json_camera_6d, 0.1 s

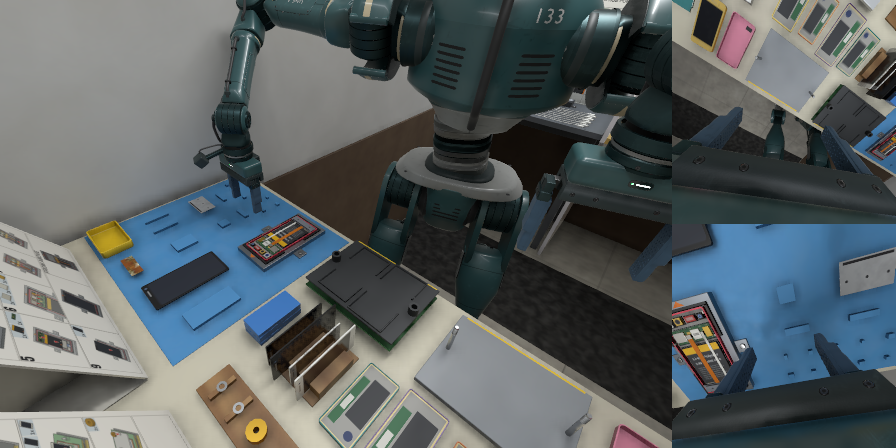R -226 -60 831, -3 78 62, -72 -45 53, 81. L 288 34 389, -3 78 62, -92 -27 29, 110. Base. Camera 532, 3 -78 -62
{"right": {"position": [-0.226, -0.060, 0.831], "rotation": [-0.696, 0.431, -0.575, -0.717, -0.449, 0.532], "gripper": 0.081}, "left": {"position": [0.288, 0.034, 0.389], "rotation": [-0.397, 0.562, -0.726, -0.917, -0.270, 0.293], "gripper": 0.110}, "base": [0.000, 0.000, 0.000]}

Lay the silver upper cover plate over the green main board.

{"right": {"position": [-0.285, -0.073, 0.845], "rotation": [-0.690, 0.433, -0.579, -0.723, -0.447, 0.527], "gripper": 0.081}, "left": {"position": [0.288, 0.034, 0.389], "rotation": [-0.397, 0.562, -0.726, -0.917, -0.269, 0.293], "gripper": 0.110}, "base": [0.000, 0.000, 0.000]}
